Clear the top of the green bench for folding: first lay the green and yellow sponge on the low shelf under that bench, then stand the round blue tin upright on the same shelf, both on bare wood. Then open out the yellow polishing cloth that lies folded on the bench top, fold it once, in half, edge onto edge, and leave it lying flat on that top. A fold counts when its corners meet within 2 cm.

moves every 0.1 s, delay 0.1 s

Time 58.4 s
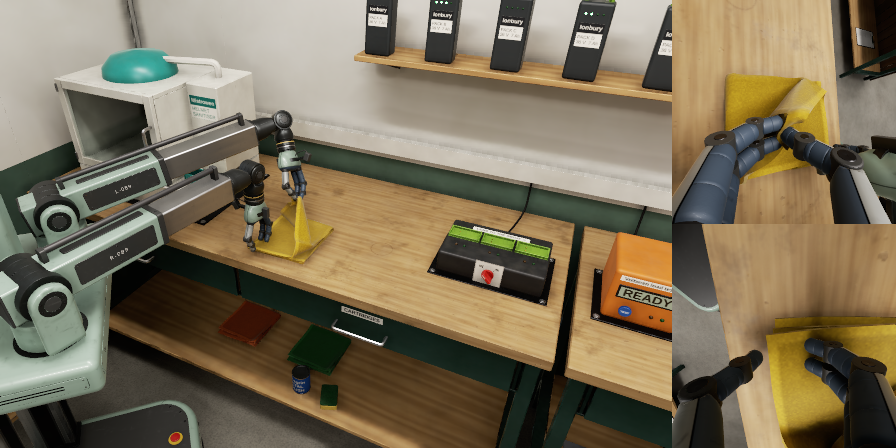C532 R438726571500600500541500591041t500470645i512528646m488528647e423666552 L467700597520586453451467419000t500505641i512491644m488491644e434650611

R502501503t500505500m500495500
R502500504t500507498i500494499m500494499
R502500504t500521492i500484495m500483495
R502500504t500531485i500475490m500475490
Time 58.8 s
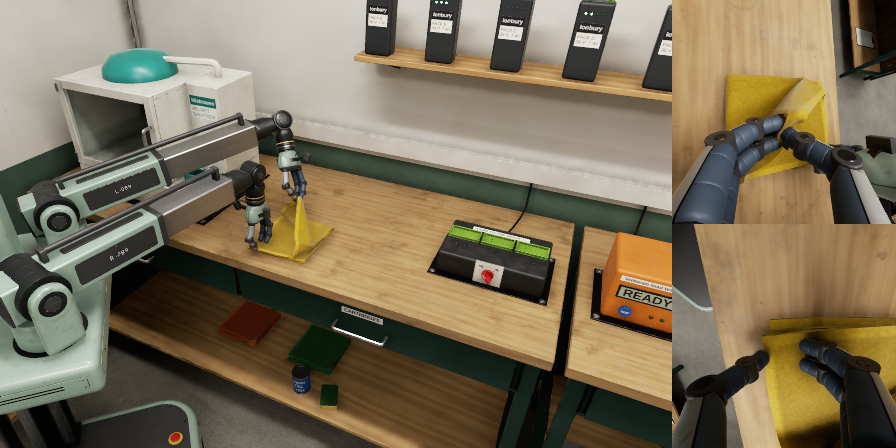C532 R439727572500600500541500591027t500478644i512522646m488522646e424666552 L467700597520586453451467419000t500505641i512491644m488491644e434650611

R502499504t500527486i500477491m500476491
R502499504t500517492i500484494m500484494
R502499504t500510497i500488497m500488497
R502499504t500508498i500490497m500490497
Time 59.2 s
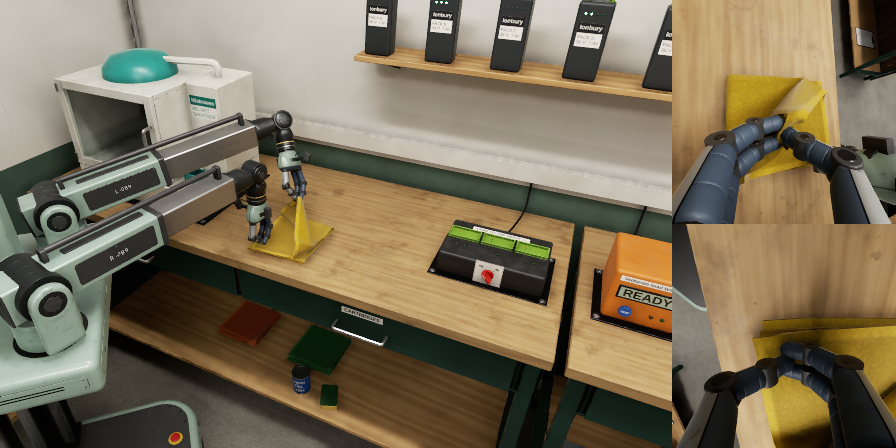C532 R440727574500600500541500591000t500501636i512504641m488504641e424667554 L467700597520586453451467419000t500505641i512491644m488491644e434650611

R502499504t500486509i500509505m500508505
R502499504t500496505i500501502m500500502
R502499504t500492507i500504504m500503504
R502499504t500498504i500501503m500500503
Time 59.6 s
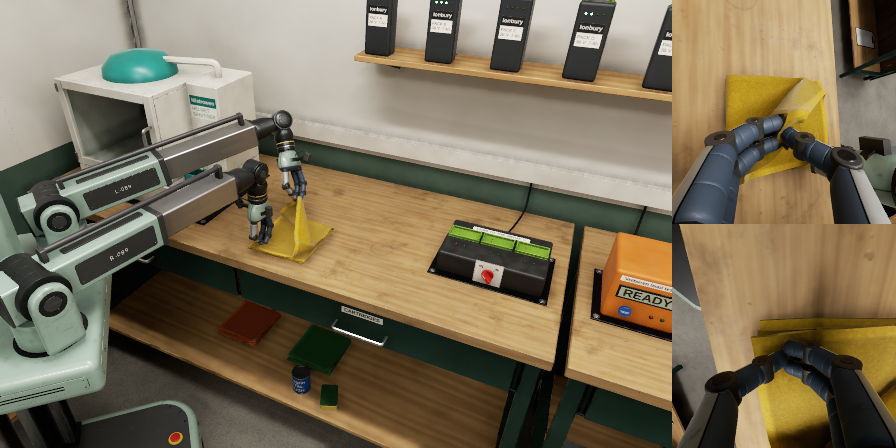C532 R440727575500600500541500591000t500495642i512507644m488506644e425667555 L467700597520586453451467419000t500505641i512491644m488491644e434650611

Rt500500503i500500502m500499502
R501498501t500503501i500497501m500496501
R500492499t500504500i500496500m500495500
R499485497t500505500i500496501m500495500
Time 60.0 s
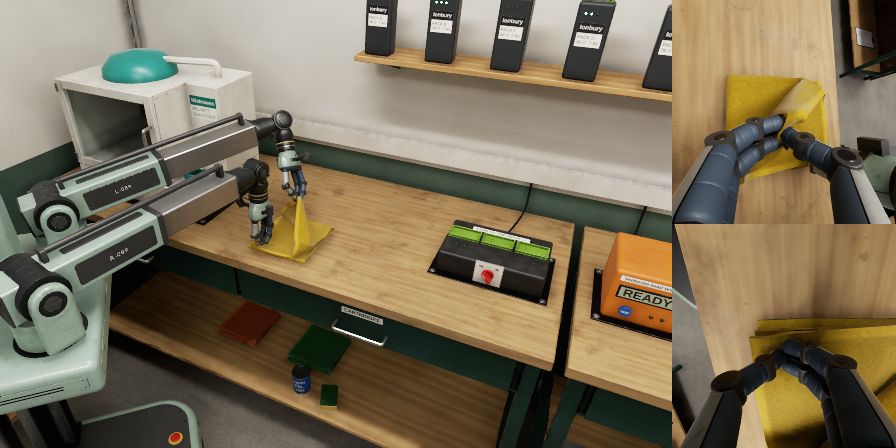C532 R441727576500600500541500591000t500495646i512506647m488504647e426666556 L467700597520586453451467419000t500505641i512491644m488491644e434650611

R498477494i500495500
R497471493t500505498i500497499m500495498
R497470493t500519490i500486493m500484492
R497473494t500530480i500477487m500475486
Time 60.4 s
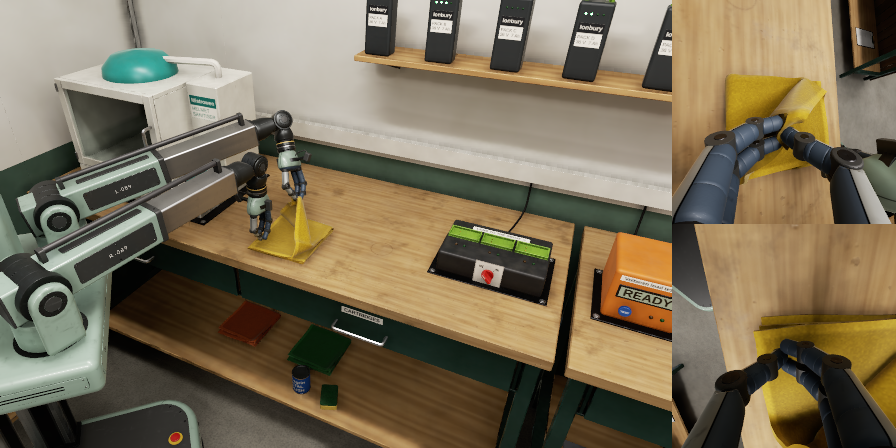C532 R440720575500600500541500591000t500496647i512504647m488503648e425662555 L467700597520586453451467419000t500505641i512491644m488491644e435650611

R498481495t500500499i500501500m500500499
Rt500496500i500502500m500503499
hold
Rm500501500
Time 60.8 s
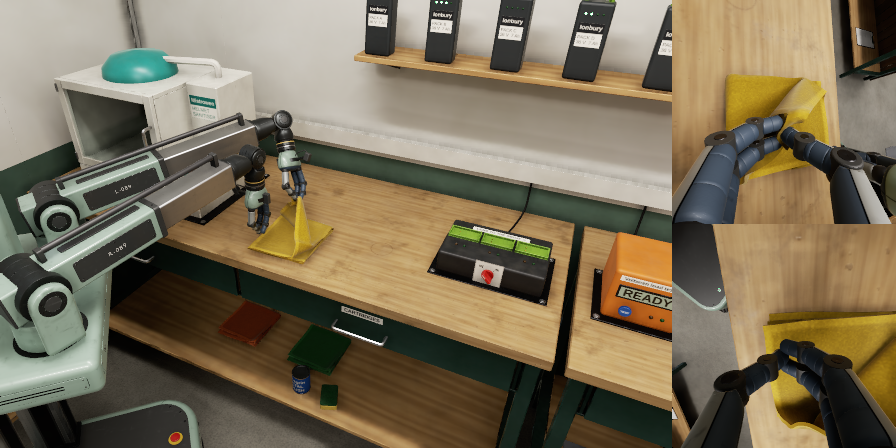C532 R439715573500600500541500591000t500496645i512504647m488503647e424656554 L467700597520586453451467419000t500505641i512491644m488491644e435650611

Rt500513493i500489495m500489495
Rm500490495
Rt500506497i500495498m500495498
Rt500500499i500499500m500500499
Rt500498500i500501500m500502500
Rm500501500
Rt500501500i500499500m500499500
R500500499t500498500i500502500m500503500
R499501499t500486501i500513501m500514501
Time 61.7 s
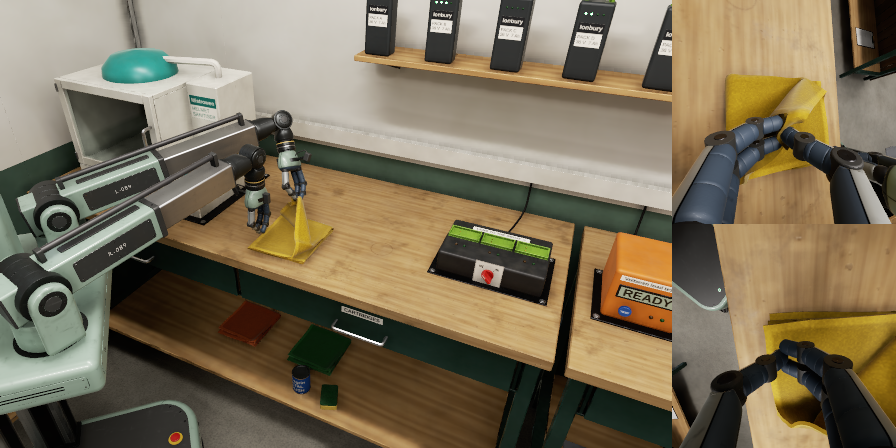C532 R440715573500600500541500591000t500496644i512503646m488503646e424656554 L467700597520586453451467419000t500505641i512491644m488491644e434650611

R499502498t500475501i500520500m500524501
R499503498t500476501i500524501m500524501
R499504498i500517500
R499505497m500507500
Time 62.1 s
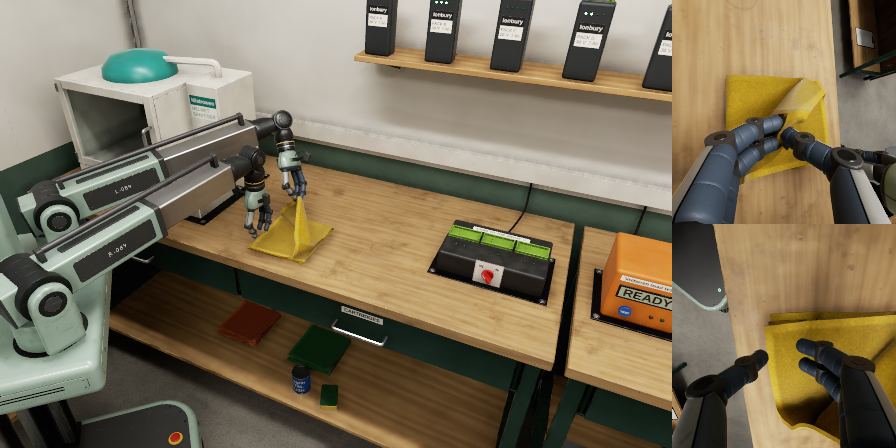C532 R439716573500600500541500591040t500470646i512527647m488528647e424657553 L467700597520586453451467419000t500505641i512491644m488491644e434650611

R499505497
R499505497t500500499i500501500
R498504497t500501500
R498504497
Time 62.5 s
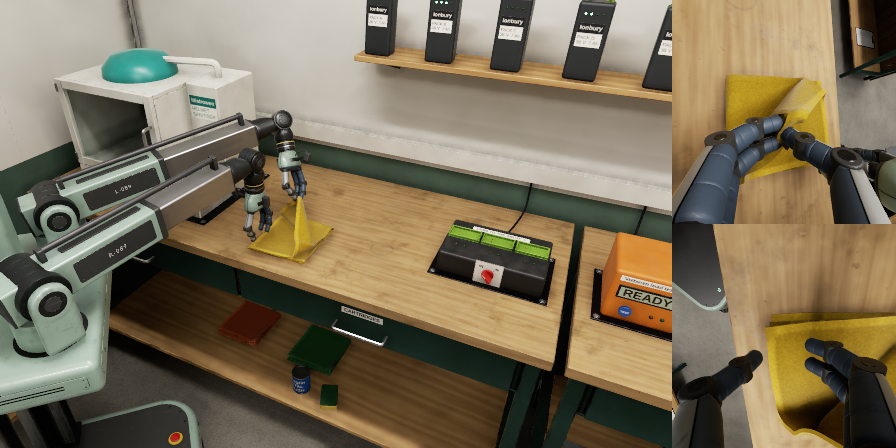C532 R439718572500600500541500591044t500469645i512530647m488530647e424658553 L467700597520586453451467419000t500505641i512491644m488491644e434650611

R498504497
R499504497
R499506498
R499508498
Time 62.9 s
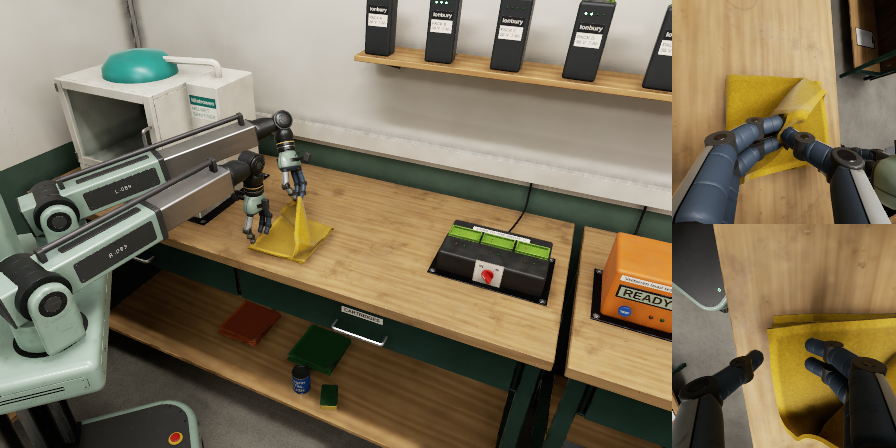C532 R439719572500600500541500591044t500469646i512530647m488530647e423659552 L467700597520586453451467419000t500505641i512491644m488491644e434650611

R499513498501500500500
R499518498
R500519499
R500518499t500501500i500499500m500498500
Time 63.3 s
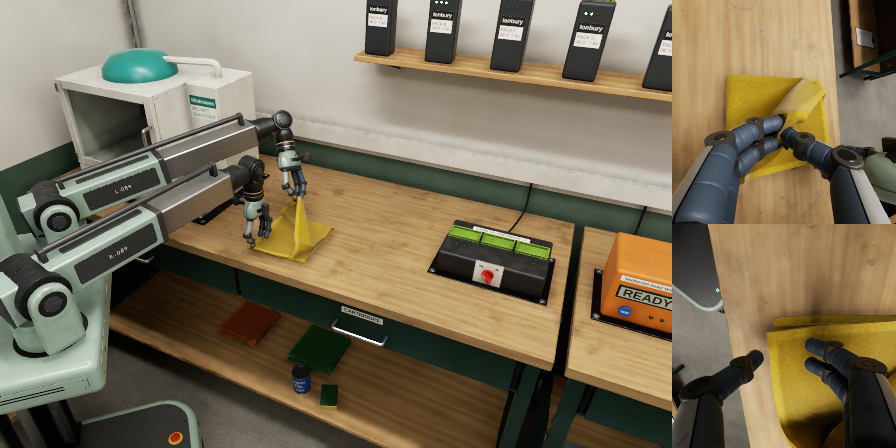C532 R438724571500600500541500591044t500469646i512530647m488530647e423664551 L467700597520586453451467419000t500505641i512491644m488491644e434650611

R500512501t500504499i500497499m500496499
R501507502t500512497i500491498m500490498
R501503503t500505500i500495500m500495500
R502500503t500499501i500500501m500500501
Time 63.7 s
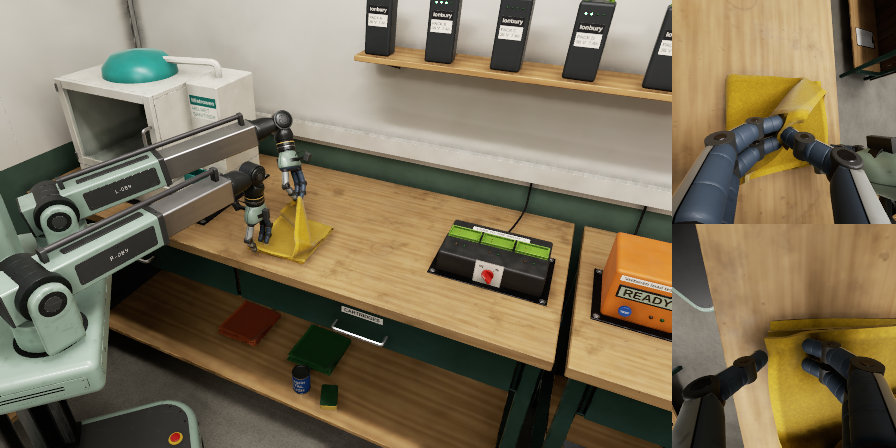C532 R439727572500600501541499591031t500477644i512525646m488525646e423667551 L467700597520586453451467419000t500505641i512491644m488491644e434650611

R502500503t500511497i500491498m500490497
R502499504t500525490i500480494m500480493
R502500504t500532484i500475490m500474490
R502499504t500523488i500479492m500479492
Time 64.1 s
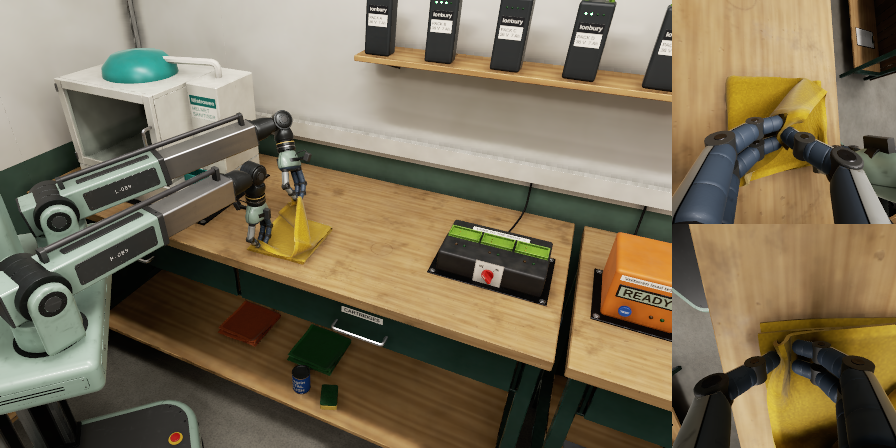C532 R439728573500600501541499591000t500494638i512511642m488510642e424667553 L467700597520586453451467419000t500505641i512491644m488491644e434650611

R502499504t500517491i500484494m500483494
R502499504t500517491i500484494
R502499504t500518490i500483493m500482492
R502499504t500519489i500483492
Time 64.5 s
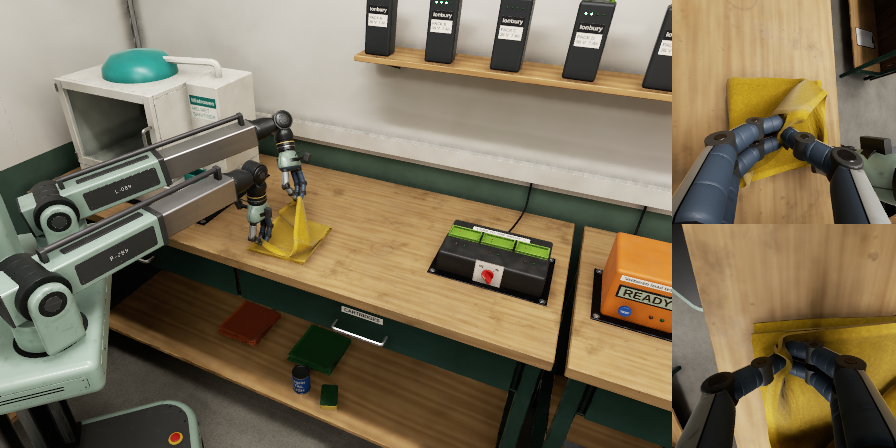C532 R440728575500600500541500591000t500494640i512509643m488509643e425667554 L467700597520586453451467419000t500505641i512491644m488491644e434650611

R502499504t500520489i500482492m500481491
R502499504
R502499504
Rt500521488i500481491m500480491
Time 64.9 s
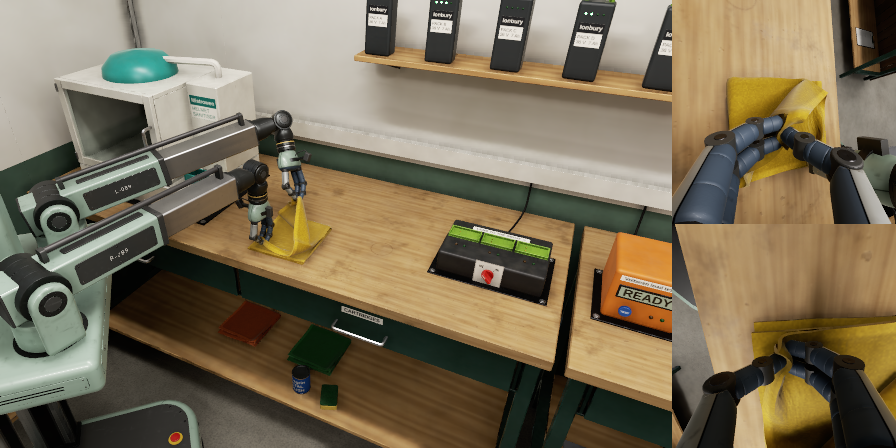C532 R440727576500600500541500591000t500495640i512509644m488510644e425667556 L467700597520586453451467419000t500505641i512491644m488491644e434650611

R500495500m500479490
R499488497t500521487
R498480495i500480490
R497473493m500478489
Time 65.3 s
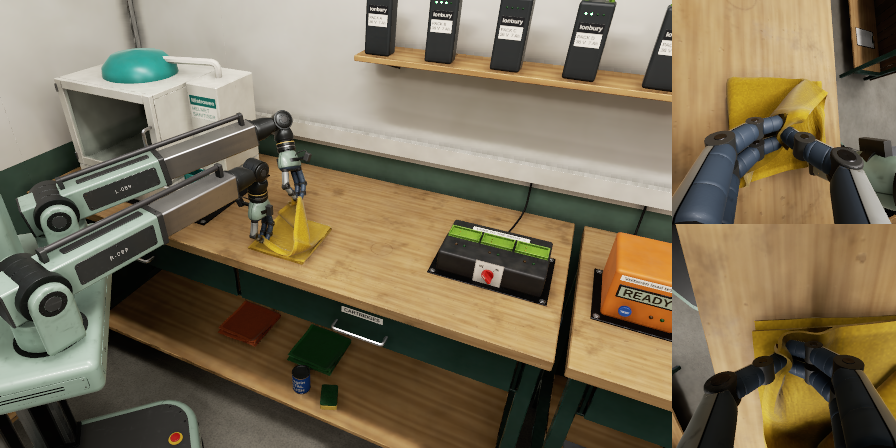C532 R440725576500600500541500591000t500495641i512509644m488510644e425665556 L467700597520586453451467419000t500505641i512491644m488491644e434650611

R497470493
R497471493
R498478495t500522486
R499486497
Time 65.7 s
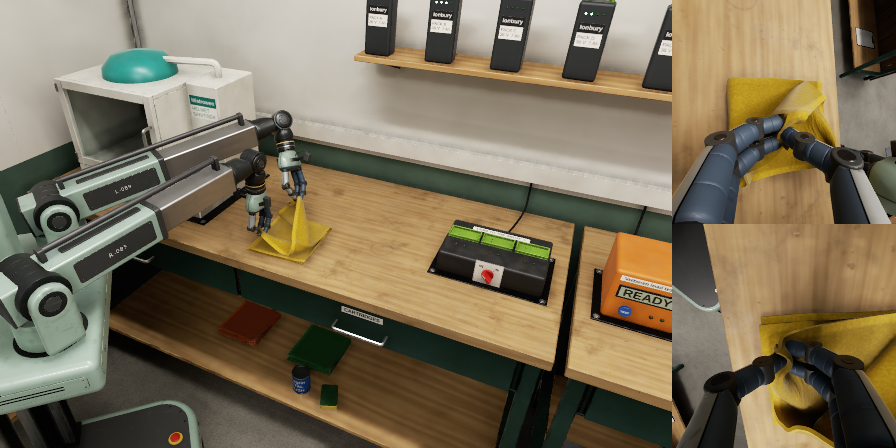C532 R440717574500600501541499591000t500495641i512509644m488509645e424658554 L467700597520586453451467419000t500505641i512491644m488491644e435650611

R499493498
hold
hold
hold
R501491498500498499500 L503492503502501497500
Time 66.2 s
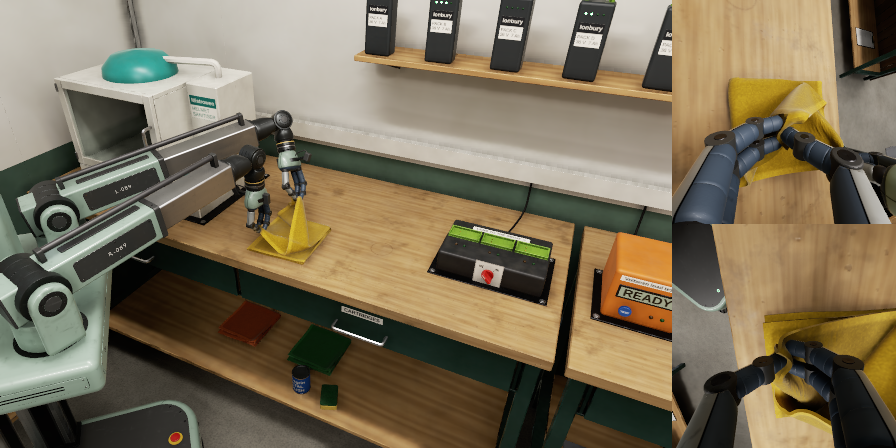C532 R439715574500600501541500591000t500495641i512509644m488509645e424656553 L467700597520586453451467419000t500505641i512491644m488491644e434650611

R502482496501496499500 L507484508505502494500
R503470493503493497500 L511474514509504489500
R503461490504491496500 L514467518512506486500
R504456489505490496500 L516463520515507483500
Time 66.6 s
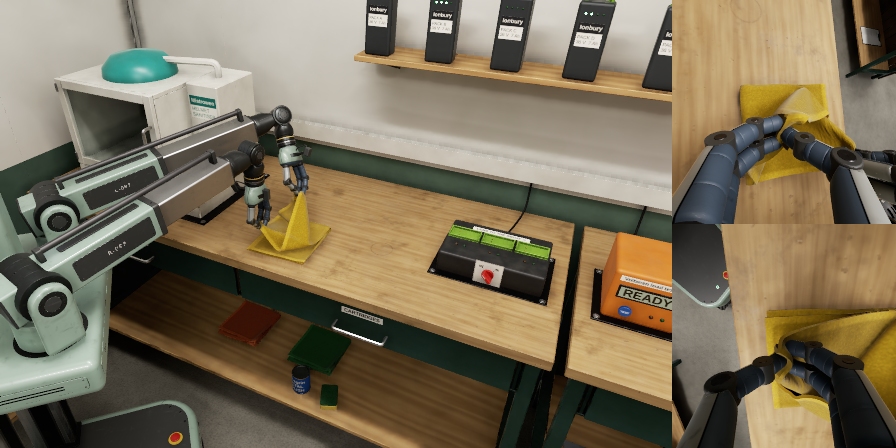C532 R440708572502600503535497593000t500495641i512509644m488509645e424651551 L470694601526587459446477419000t500505641i512491644m488491644e434645612

R504453489505489495500 L517461522516507482500
R505452489504488495500 L518460522516507481500
R506452488504488495500 L518459521516507481500
R509452487504488495500 L519460519517507482500
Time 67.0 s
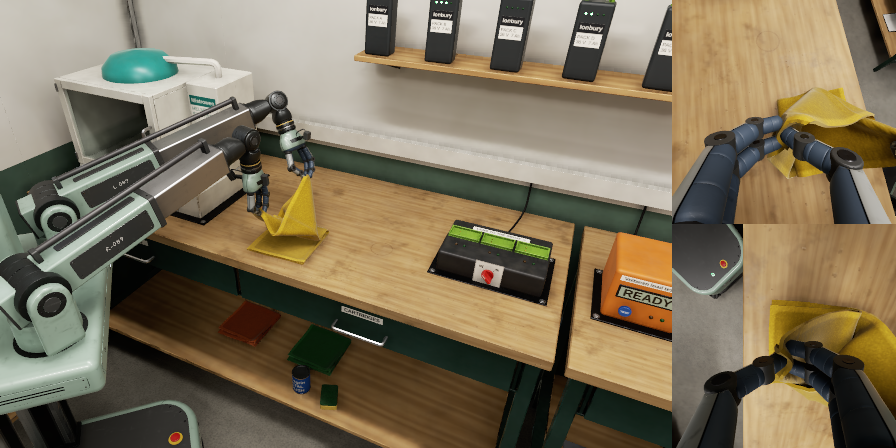C532 R442694569507599508523490597000t500495641i512509644m488509645e422639545 L476682608540587471438502422000t500505641i512491645m488491644e431635611

R512453486504489495500 L521461516518507483500
R515454485504489494500 L522462513518506483500t500478486
R517455484504489494500 L524462511519506484500
R519456484504488494500 L524463510519506484500
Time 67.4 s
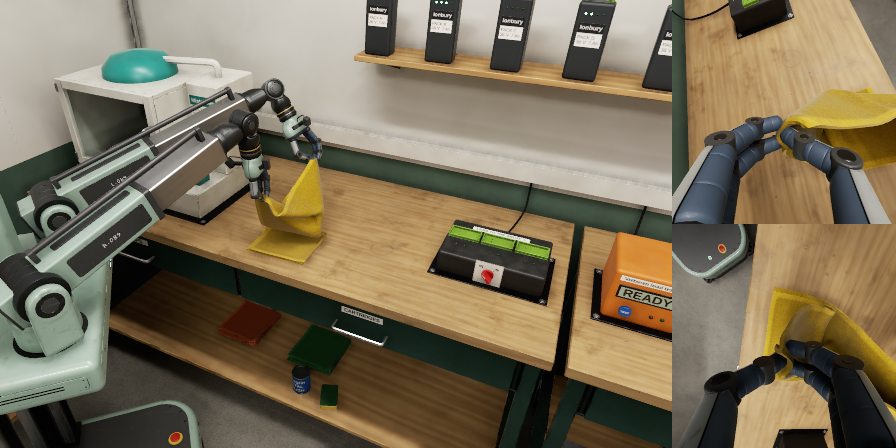C532 R445681566511599513512486598000t500495641i512509644m488509645e423630540 L482671613552584482435525428000t500504641i512490645m488491644e430628610

R520456483504488494500 L524463509519506484500m500521489
R520456483504488494500 L524463509519506484500
R520456483503489493500 L524464509519506484500
R520456484503489493500 L524464508520506484500i500522489
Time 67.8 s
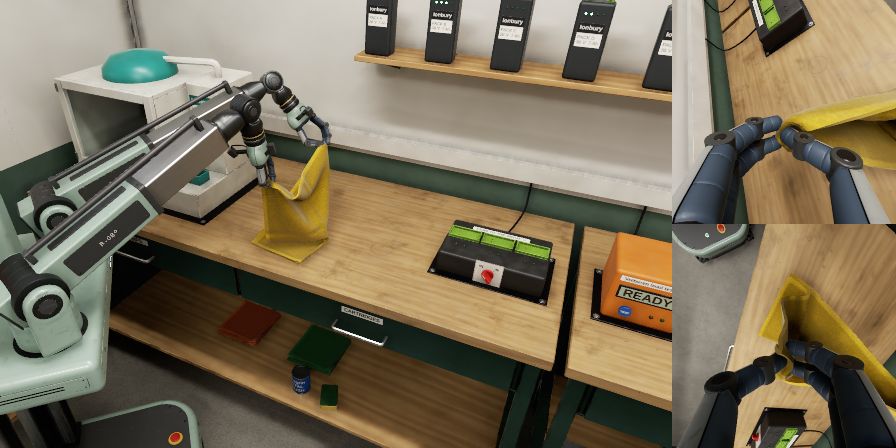C532 R453666560515597520497480598000t500496641i512509644m488509645e427617532 L490659617566575496438552442000t500504641i512490645m488492645e431621606

R521457483503489493500i500479490 L524464506520506484500t500478486
R523458483503489493500 L524465503521505485500
R525459482503489493500 L524467500521504486500
R527461483503489492500 L524468497521503486500
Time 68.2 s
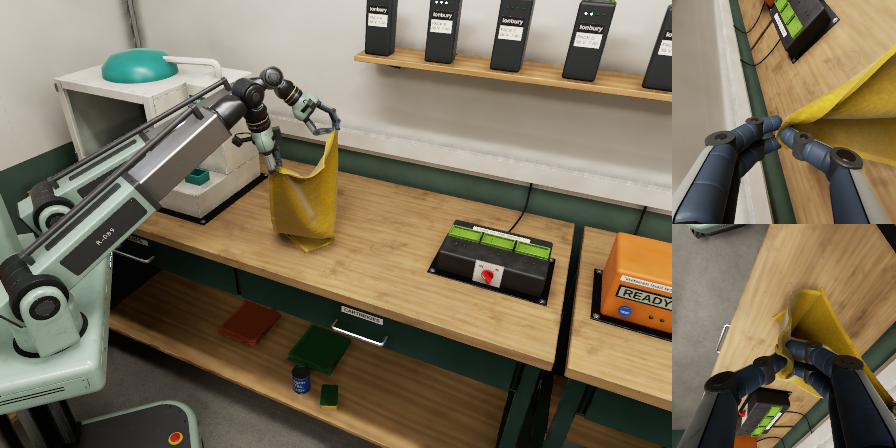C532 R460653556520595525484478596000t500496641i512509644m488509645e431607526 L498648619577563507445572459000t500504641i512490645m488492645e431618602

R528461483503489492500 L524468495522502487500
R529462483503489492500 L524468494522502487500
R529461482503489491500 L524469493522502487500
R529462482503489491500 L524469493522502487500
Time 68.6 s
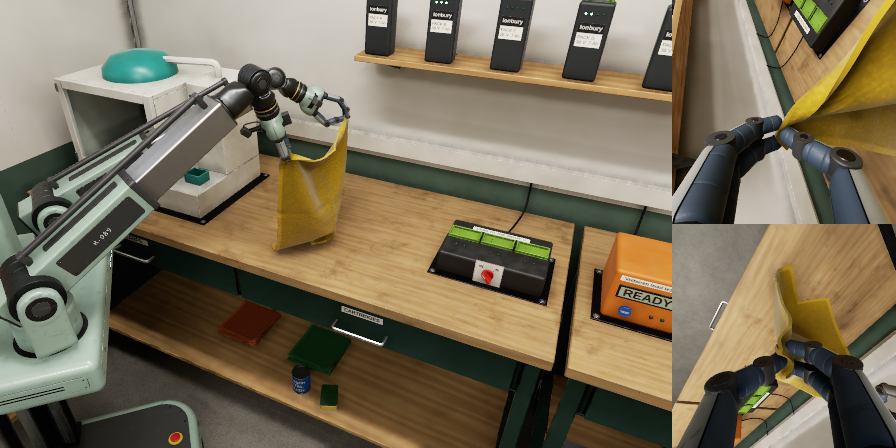C532 R468643551524592530473477593000t500496641i512509645m488509645e435600521 L505639618584551517453585477000t500504641i512490645m488491645e433617597

R529462482503489491500 L524470494522502487500
R529463482502490492500 L524470494522502487500
R528464483502490492500 L523471494521501487500t500478486
R525467485502491493500 L520474495519501489500
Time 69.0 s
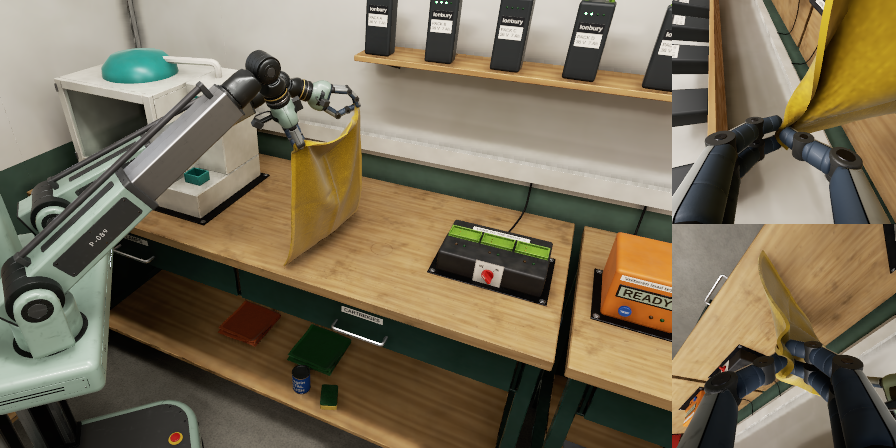C532 R477631546528589536460477589000t500496641i512509645m488509645e442591514 L513630617590534526465594499000t500504641i512490645m488491645e437617591

R520473488502492494500 L516478495516501491500
R513482492 L510485497511501494500i500523488
hold
R502495498
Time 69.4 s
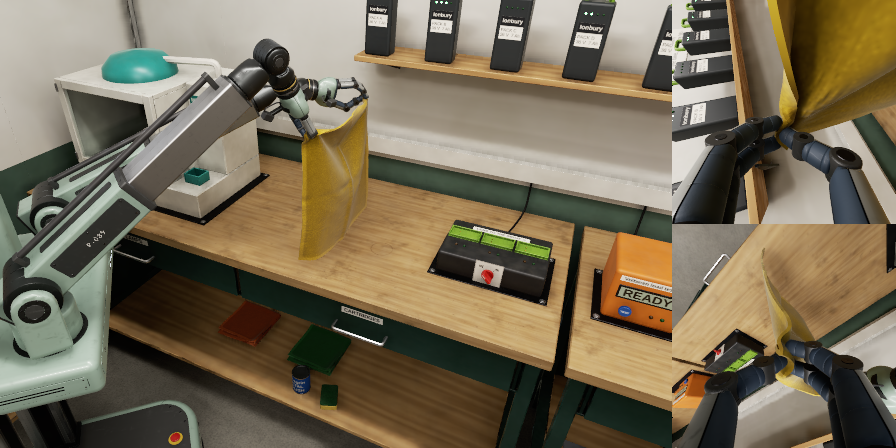C532 R483623543530587540452478585000t500496641i512509645m488509645e447585509 L518623616593522529473595515000t500504641i512490645m488491645e440618588

hold
L500499500
hold
hold
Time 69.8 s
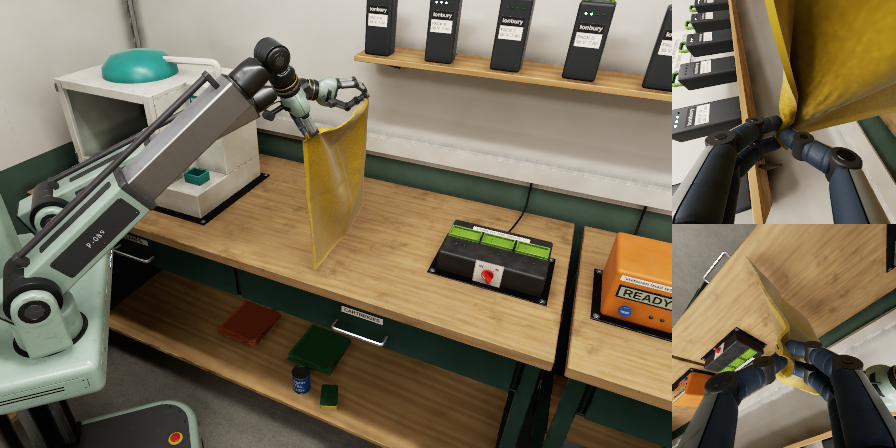C532 R484623543530587540451478585000t500496641i512509645m488509645e447584508 L518623616593521529474595516000t500504641i512490645m488491645e440619587

hold
R499499500
hold
hold
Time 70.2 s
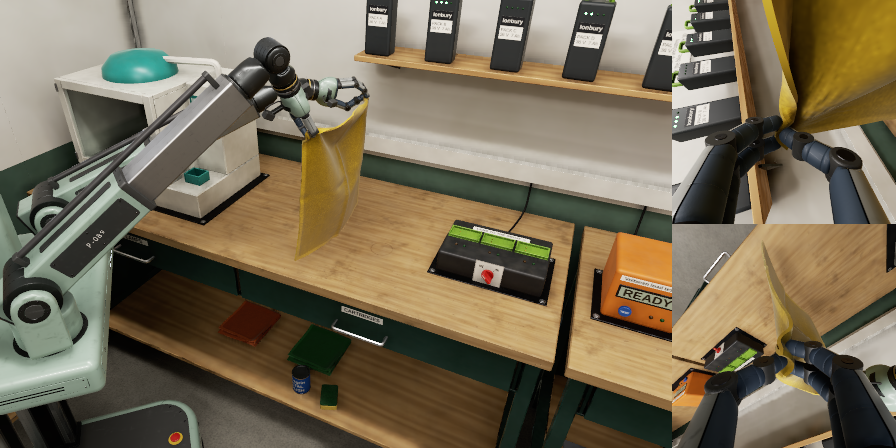C532 R484623543530587540451478585000t500496641i512509645m488509645e447584508 L518623616593521529474595516000t500504641i512490645m488491645e440619588

R499499500
hold
hold
hold
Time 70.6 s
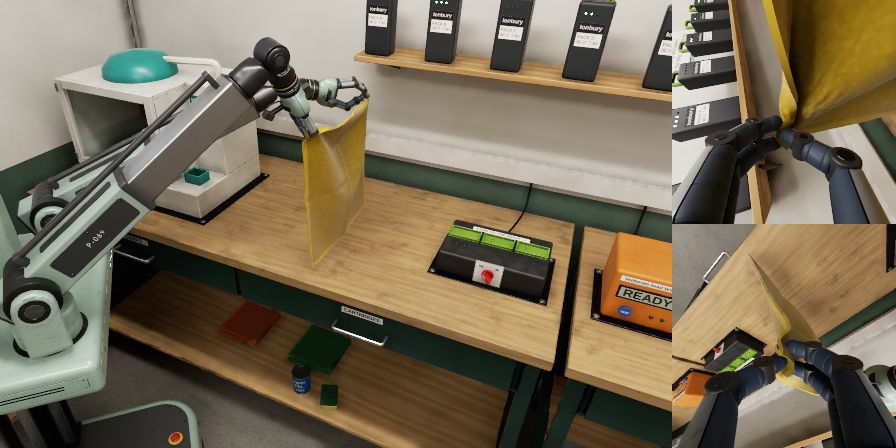C532 R484623543530587540451478585000t500496641i512509645m488509645e447584508 L518623616593521529474595516000t500504641i512490645m488491645e440619588

R495509501499497500500 L496509502501500503500
R490521502498494499500 L492521505502500506500
R482535506497489499500 L484535509502501511500
R475544510496486499500 L477543513503501514500
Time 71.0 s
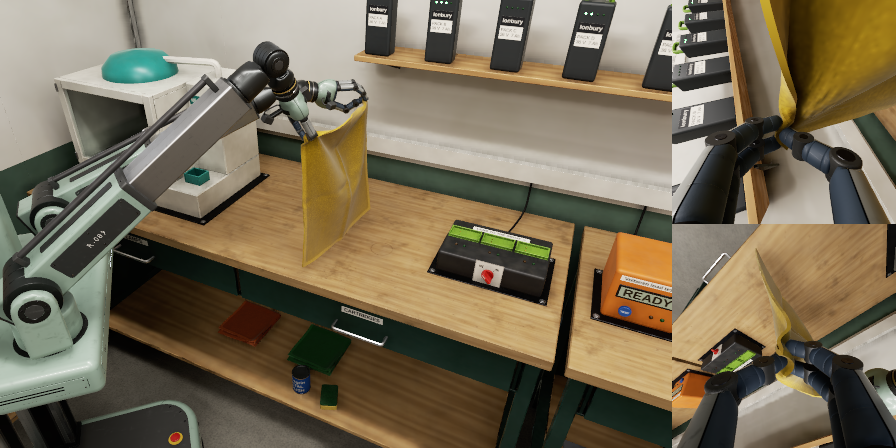C532 R481628543529587540447480582000t500496641i512509645m488509645e446589508 L517628617592525530469594517000t500504641i512490645m488491645e439621588

R469550514495484499500m500478489 L470548516503501516500
R465551516495484499500 L465549518504501517500
R462552518495483499500 L462550519504501518500
R461551518495483499500i500479489 L461550519504502519500
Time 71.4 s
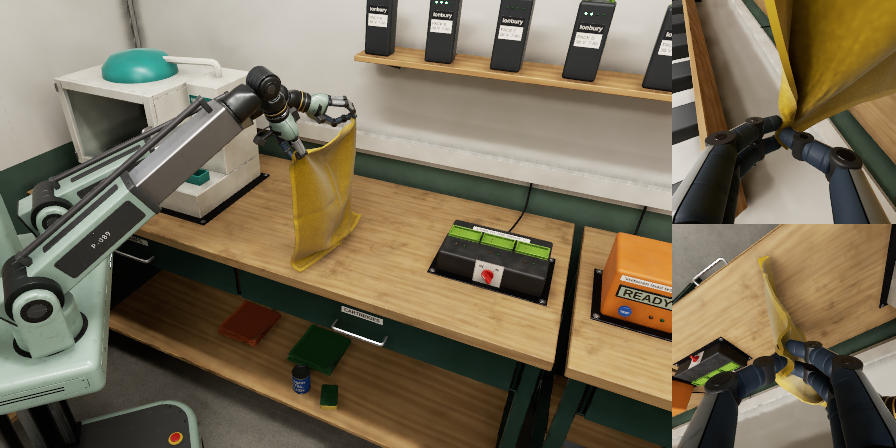C532 R471644548523589540434484573000t500496641i512509645m488508645e439602512 L507644622587540530454586520000t500504641i512490645m488491645e433627592

R460551519495482499500 L460550519504502519500
R460550519496482499500 L460549519503502518500
R459550519497482499500 L460549520503502518500
R459550519497483498500 L460549520503503518500
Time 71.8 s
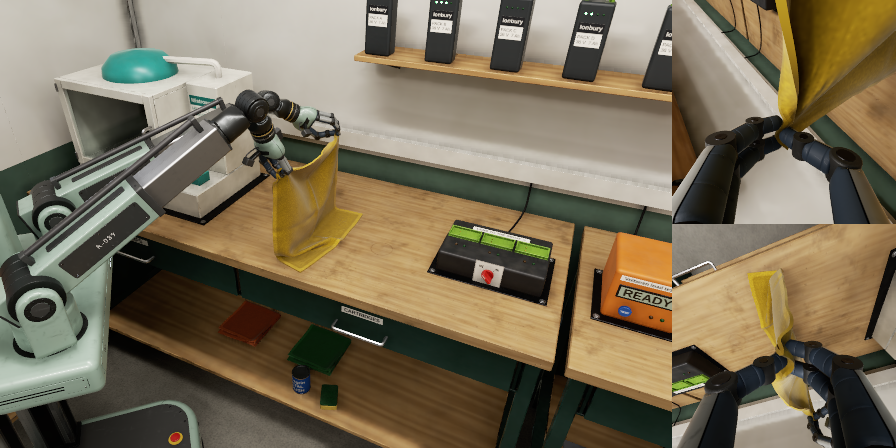C532 R460658553518590539422488562000t500496641i512509645m488508645e433612515 L496658627580553530440576524000t500504641i512490645m488491645e427632596

R459550520497483498500 L460548520503503518500
R459550520497482499500 L460548520503503517500
R459549520498482499500 L459549520503503517500
R459549519498482499500 L460548520503503517500
